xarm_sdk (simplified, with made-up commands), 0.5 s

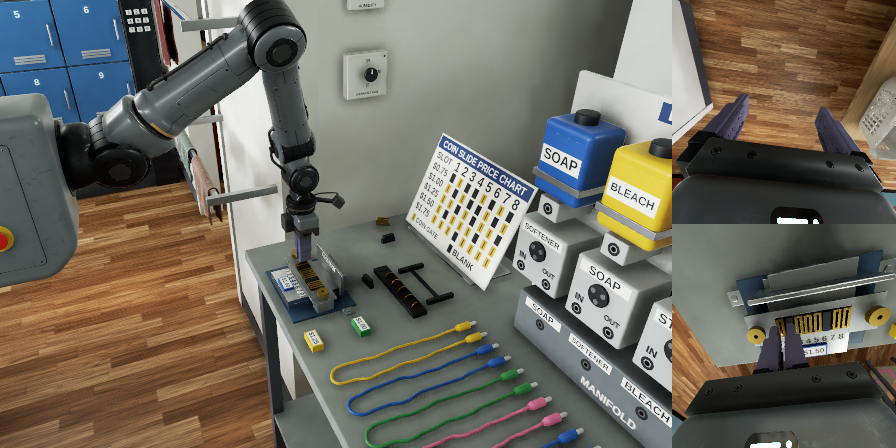R 105 -600 73, 0 0 -100, -100 -4 0, 10. L 579 59 33, 0 0 -100, 0 100 0, 94. Base. Camera -916 -289 786, 80 -31 -51, -37 -93 -1
right.set_servo_cartesian([105.5, -600.1, 72.7, 179.9, 0.2, -87.5])
right.set_gripper_position(89)
left.set_servo_cartesian([579.3, 58.6, 33.3, 180.0, 0.0, 180.0])
left.set_gripper_position(850)
base.move(0.0, 0.0, 0.0)

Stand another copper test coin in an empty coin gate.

right.set_servo_cartesian([63.3, -684.6, 88.9, 179.9, 0.3, -87.5])
right.set_gripper_position(144)
left.set_servo_cartesian([578.9, 58.2, 33.2, 180.0, 0.0, 180.0])
base.move(-0.1, 0.1, 0.0)
